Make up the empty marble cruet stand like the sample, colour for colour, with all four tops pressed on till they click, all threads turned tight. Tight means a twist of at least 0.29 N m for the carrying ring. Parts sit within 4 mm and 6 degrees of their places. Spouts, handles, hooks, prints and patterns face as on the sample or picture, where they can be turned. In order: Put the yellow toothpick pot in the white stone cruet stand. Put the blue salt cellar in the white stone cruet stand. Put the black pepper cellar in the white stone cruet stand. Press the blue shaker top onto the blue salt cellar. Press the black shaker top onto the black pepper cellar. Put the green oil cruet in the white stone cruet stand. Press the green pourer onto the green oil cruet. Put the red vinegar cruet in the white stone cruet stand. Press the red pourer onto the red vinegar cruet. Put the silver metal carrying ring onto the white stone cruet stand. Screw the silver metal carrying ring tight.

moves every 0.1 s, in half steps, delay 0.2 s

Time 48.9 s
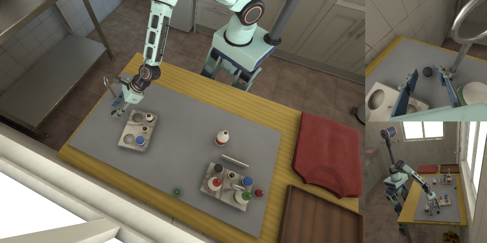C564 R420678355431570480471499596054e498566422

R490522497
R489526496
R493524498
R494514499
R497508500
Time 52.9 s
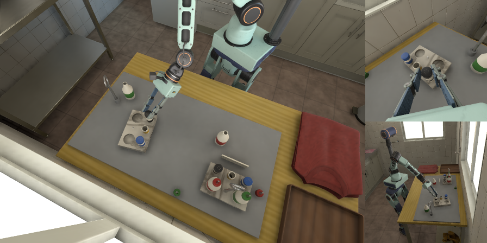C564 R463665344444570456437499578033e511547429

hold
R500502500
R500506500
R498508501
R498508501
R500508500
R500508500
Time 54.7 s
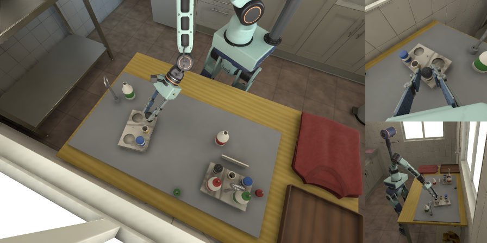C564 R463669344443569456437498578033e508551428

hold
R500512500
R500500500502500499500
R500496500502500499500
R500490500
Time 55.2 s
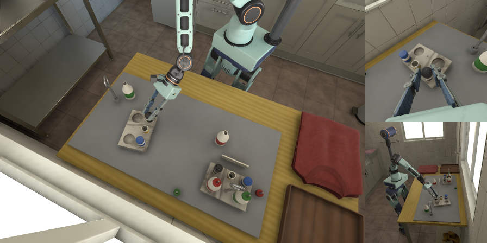C564 R463669344443570456437499578033e507551429

R500490500
hold
R500498500
hold
hold
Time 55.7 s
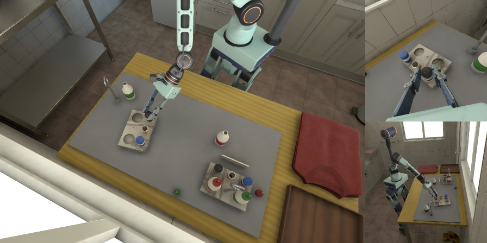C564 R463667344444570456437498578033e509549429

hold
R500504500
R500508500
R500508500
R500506500500500500512
hold
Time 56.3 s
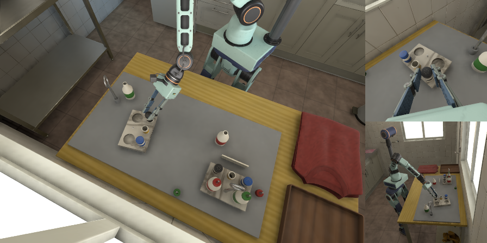C564 R463668344444570456437499578033e508550429

hold
hold
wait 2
R501494502
R504484505
R503472518
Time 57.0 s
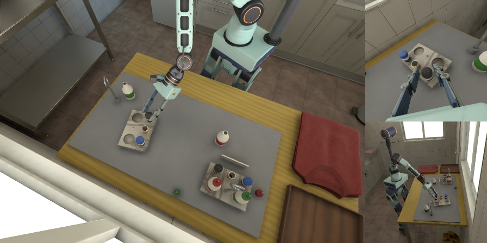C564 R463668344444570456437498578045e508550429

R498464531500502500525
R484462552499506498500
R468466568500512497500
R456468582500516497500
R449470590500518497500
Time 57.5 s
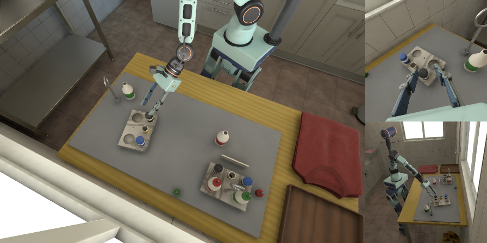C564 R462661351443570457439499579056e514543434

R448474591502518496500
R448474591503518498500
R452480580503516498500
R455488571503514498500
R461506549503510500500
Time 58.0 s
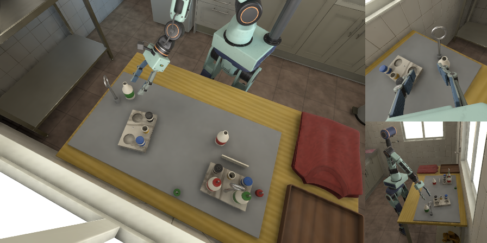C564 R449653375439572467452500588070e525535443

R472520526
R484522509
R493514500500500500500
hold
hold
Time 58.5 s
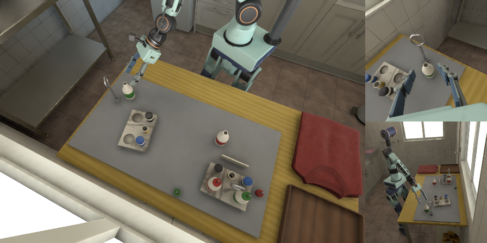C564 R441655386437573472458499591070e523536446

hold
R497506500
R493516498
R489530496
R487542492
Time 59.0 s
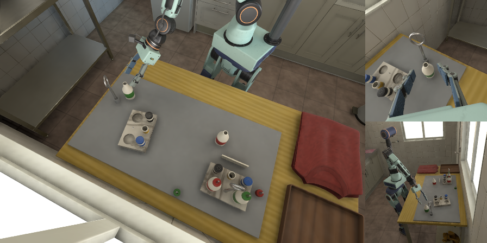C564 R440656386437573472458499591070e521537446

R483558490
R477564489
R478560491e444556509
R482548493
R489534496
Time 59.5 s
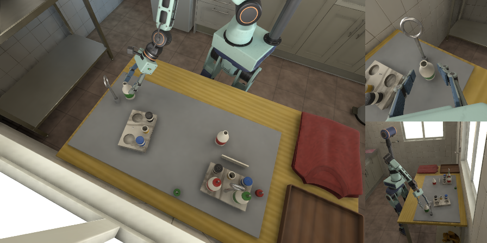C564 R435670384438573473458499591070e509547447

R495520496
hold
R497502500
hold
R500500500500500500470
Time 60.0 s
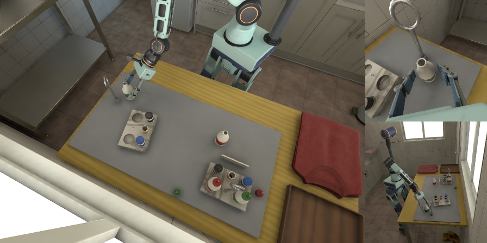C564 R433677383437573472458499591070e502555448

hold
hold
hold
hold
hold
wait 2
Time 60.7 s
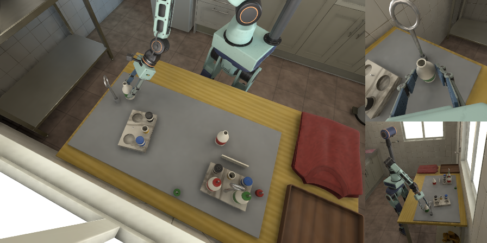C564 R433677383437573472458499591051e502555448

hold
hold
R500500500500500500490
hold
hold
hold
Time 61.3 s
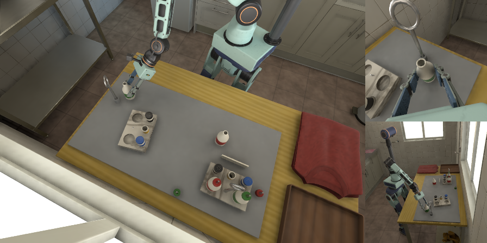C564 R433677383437573472458499591047e502555448

hold
R500492500
R502480499
R502464496
R502450489
R503444468500502500500
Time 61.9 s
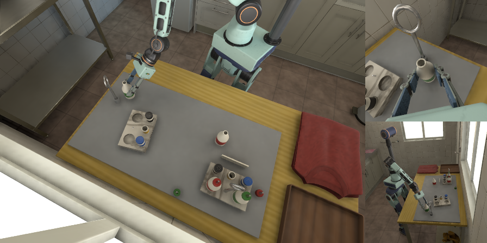C564 R433674382437573472459499591047e503554448

R507446442500506500500
R511462414500510500500
R513480396500512500500
R512492392500512500500e500518420
R513498393500514500500e493528430
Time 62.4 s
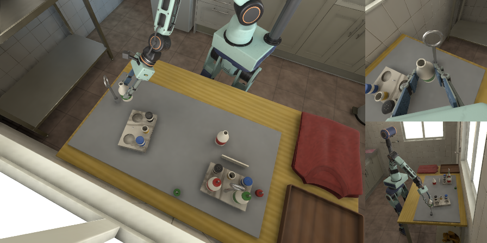C564 R435661367436573475463500593047e512545435

R515500392498514501500
R515500389500516500500
R515500392500516500500
R514502398500514500500
R512510412500512503500
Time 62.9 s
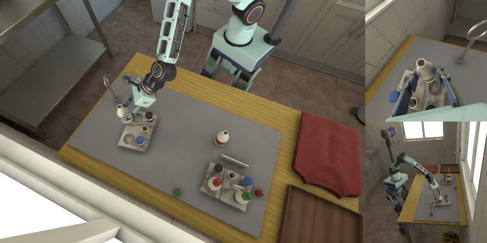C564 R439660337434573484476499597047e511553414

R509520428500508503500
R505526456
R503528480
R501522494e492516496
R500512497
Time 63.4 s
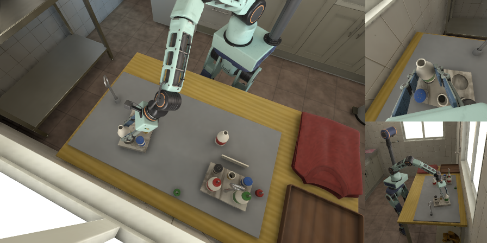C564 R441665319432573490485499599047e511566396

R500506500
hold
hold
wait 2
R500504500
R500506500
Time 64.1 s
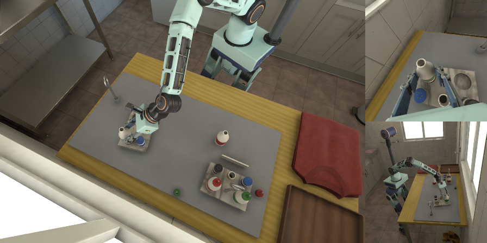C564 R441668318432573489484499599047e510569395

R500510500
R501510502
R500510500
R500508500
R498510501
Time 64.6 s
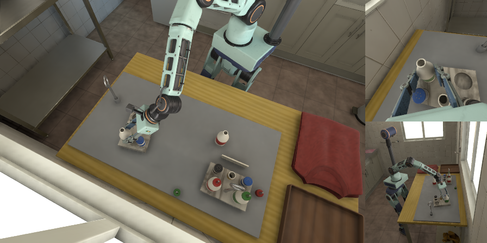C564 R441670318432573489484499599047e510569395

R500510503
R500510500
R502508499500500500514
R500504500
hold
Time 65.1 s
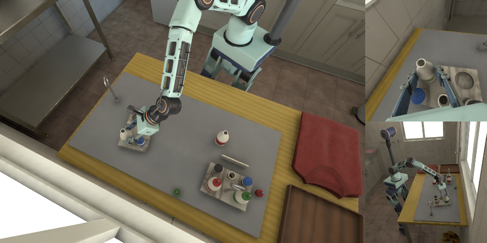C564 R441672318432573489484500599047e510571394

hold
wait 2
R503492500
R507482500
R514466502
R520452503
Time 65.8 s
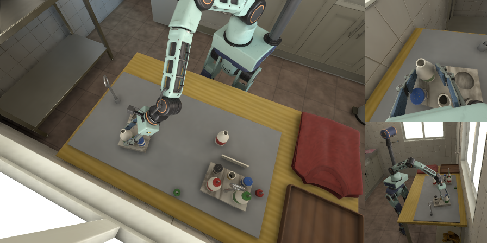C564 R441672318432573489484500599061e510571394

R525432504
R534424499e521450525
R552444479500492500500e521464515
R561472458500482500488
R564496445498472501500
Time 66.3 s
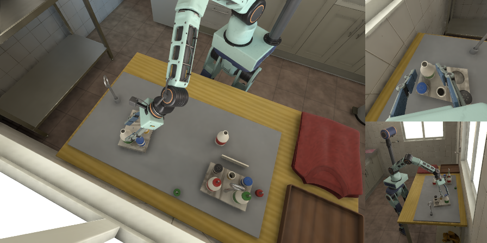C564 R448657319432573489484500599061e514560398

R558506444498464501500
R554512448498462504500
R552514446498462504500
R555516447498462501500e496504498
R555516447498462501500e492508499
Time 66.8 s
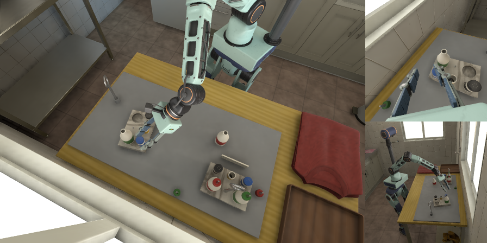C564 R463655306436571471458500591049e519556398

R555516447498462501500
R559516442497462502500
R557514443497464502500
R557516443497462502500
R559516442497462502500e487524490
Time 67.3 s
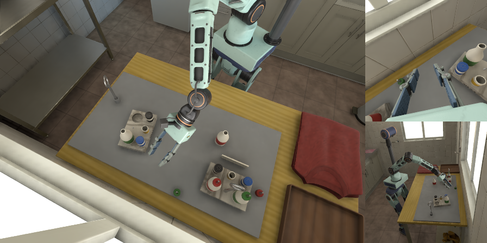C564 R479659290449569449429499571049e519558396

R557518443498464501500
R551522445498468501500
R545526449498474501500
R529528461497486500500
R517530470
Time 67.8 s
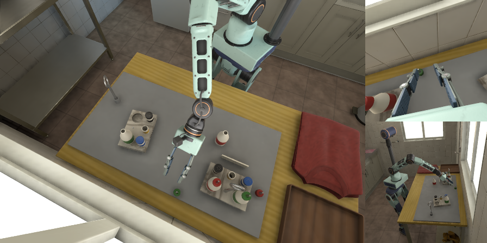C564 R494665275467567434410498544049e517565391

R506524481
R501514492
R499506498
hold
hold
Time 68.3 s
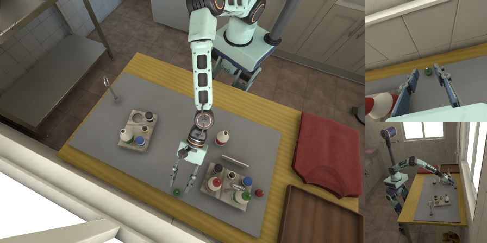C564 R499671268471567432408499538049e517572386

hold
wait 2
R498506497
R498514494
R496528488
R494540485
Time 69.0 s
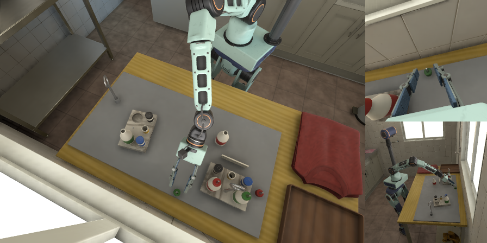C564 R498672267471567431408499538049e516573386

R491544482
R493542483
R496530488
R497520492
R498508497
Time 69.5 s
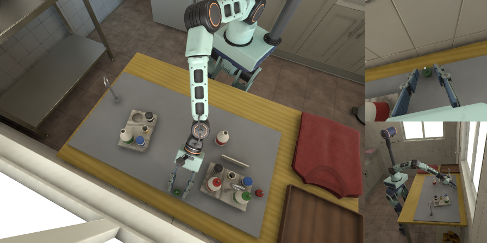C564 R496683263471567432408499538049e516582381

hold
hold
R499500498500500500468
R499500498
R500500500
hold
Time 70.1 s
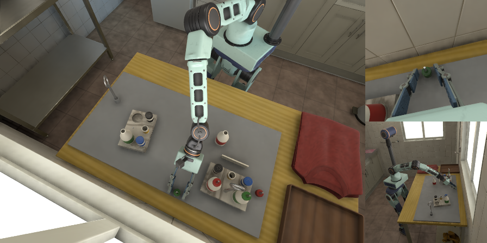C564 R496684262471567431408499538049e516584380

hold
hold
hold
hold
R500492500
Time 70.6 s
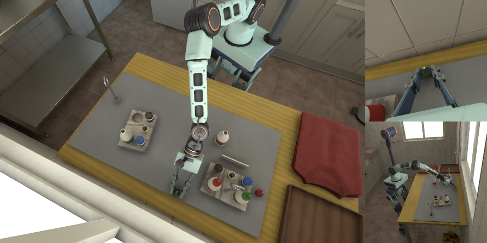C564 R496684262471567431408499538028e516584380

R498482501
R495468506e501474512
R488460514e499466518
R470452530500502500500e494456529
R455450546500506500500e490448540
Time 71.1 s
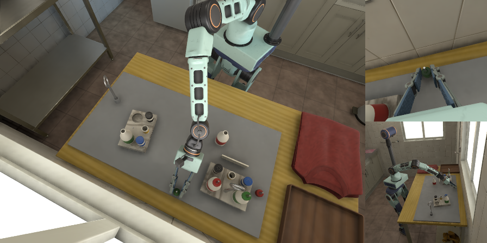C564 R496681263471567431408499538028e516581381

R441452561500512500500e483450547
R433456567502516499500e485452551
R428460571502516499500e486456552
R431462571499516498500e491458549
R429462572500518500500e496458548
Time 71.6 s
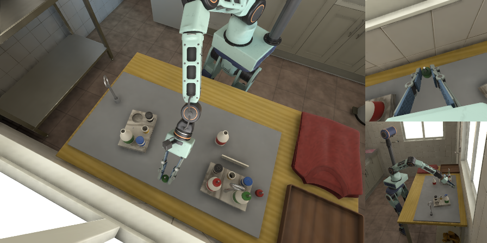C564 R483668276465567434411499545028e513569393

R428462574500518500500e501460544
R431462571500518500500e505462541
R431462571501518502500e509464538
R434466566503518500500e511468532
R440470560502516499500e509472526
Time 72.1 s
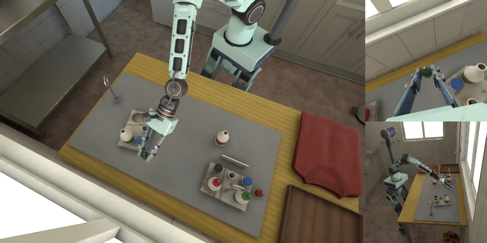C564 R464657296456566439419500559028e511558406

R446474552500514500500e509476523
R453478547501512502500
R461486541501510502500
R466492535500508500500
R471500529
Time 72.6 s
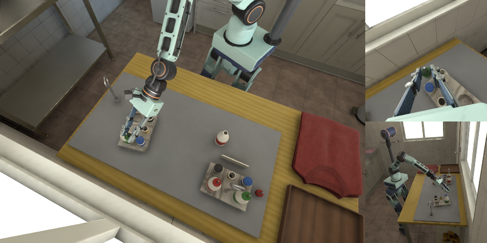C564 R448649312448567447428499569028e514550413

R477504522
R485512514
R495516506
R498514501
R498510501
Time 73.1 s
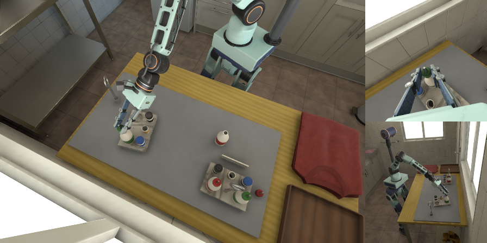C564 R441649319446567449430499572028e513550416

R500508500
hold
R502504499
R500502500
hold
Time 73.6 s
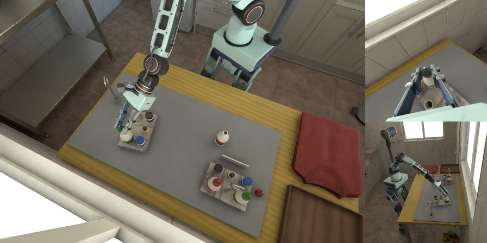C564 R441652319446567449431499572028e511552417

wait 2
R500502500
R500504500
R500508500
R500510500
R500510500
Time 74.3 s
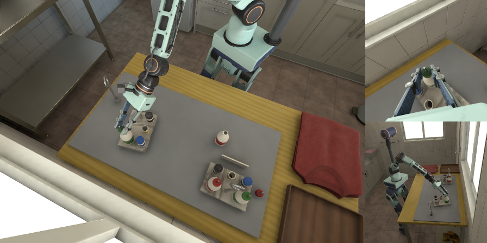C564 R441653319446567449430499572028e510552417

R501510502
R501510502
R500510500
hold
R500502500
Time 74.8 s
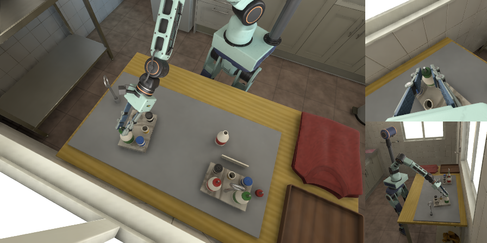C564 R441655319446567449431499572028e508554417

R500500500
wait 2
R500506500
R500510500
R501516502502500499500
R501522502
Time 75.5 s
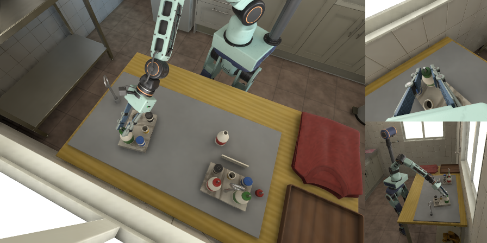C564 R441656319446567449430499572028e508555417

R501528502
R501532502502500496500
R501534502504500495500
hold
hold
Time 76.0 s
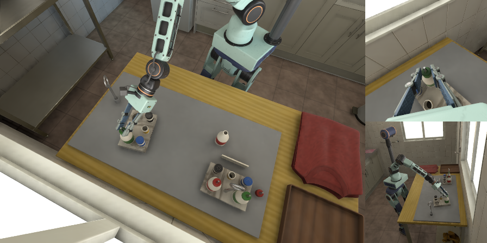C564 R441656319445566448430499572028e507556418

R502540503
R502546503505500494500
hold
R504546502
hold
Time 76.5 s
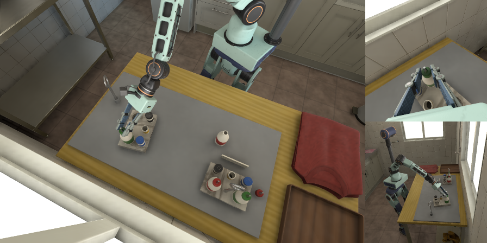C564 R441657319445566448430499572028e506556417

hold
R504550502
R502556503
R502558503
R505560504507500490500
R505558504
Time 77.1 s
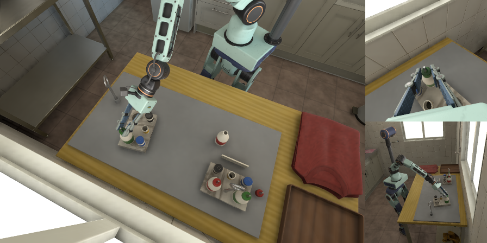C564 R441657319445565448430498572029e506557417

hold
hold
R504542502505500494500
R504528502504500495500
R501514502
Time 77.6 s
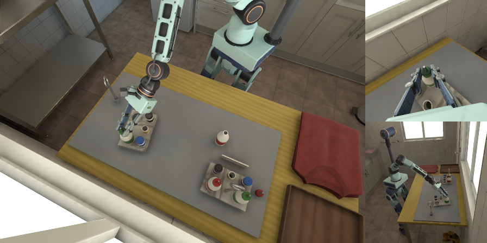C564 R441658319445566448430498572028e506557417

R500500500502500496500
R501494502
R503490500
R502492499
R502496499
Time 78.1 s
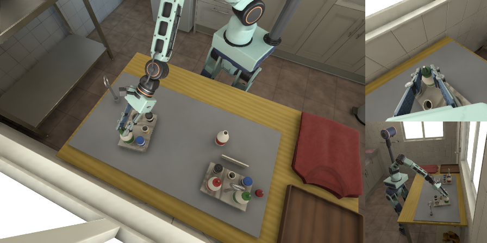C564 R441657319446567449430499572028e508555417

hold
hold
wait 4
R503502500
hold
hold
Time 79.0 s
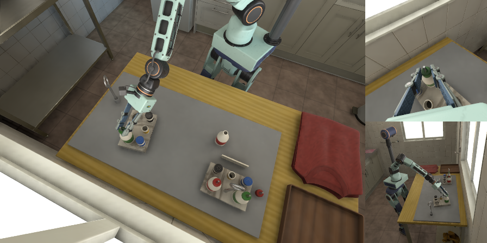C564 R441656319446567449430498572028e508554417

hold
R503506500
R503510500
hold
R501506502499500498512
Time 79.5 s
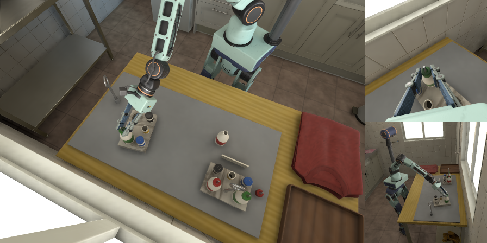C564 R441657319445566449431498572028e508555417

hold
hold
hold
hold
hold
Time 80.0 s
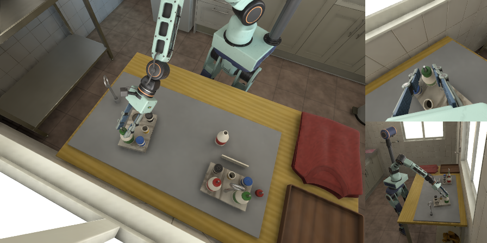C564 R441658319446566448430499572040e507556418

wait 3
R497500500
hold
R500500500
hold
hold
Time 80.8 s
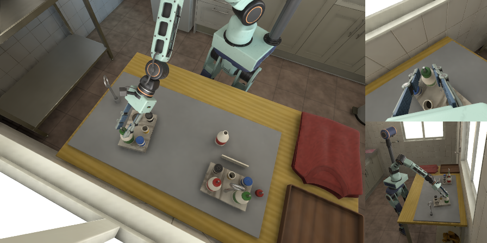C564 R441658320446566448430499572040e507556417

R502494503
R506484505e508488507
R510468510e518474511
R518456514e530462513
R544456515e537454517
R569460516502498499530e543452521
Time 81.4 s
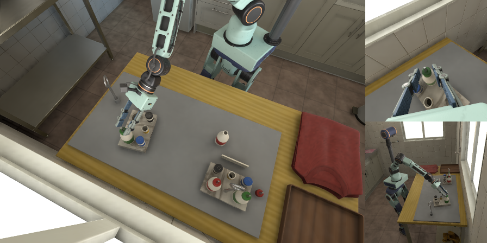C564 R442653321446566448431499572040e509553419

R592476514503492498500e541458522
R606490511503486498500e539462523
R612500509502484496500
R612504507504482495500
R609504506504482495500
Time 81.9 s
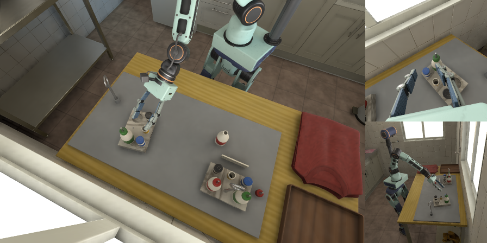C564 R465646325450568446426499567067e519541425

R611504505504482495500
R612506507505482496500
R612506507505480496500
R612506507503476498500
R608504507503476498500
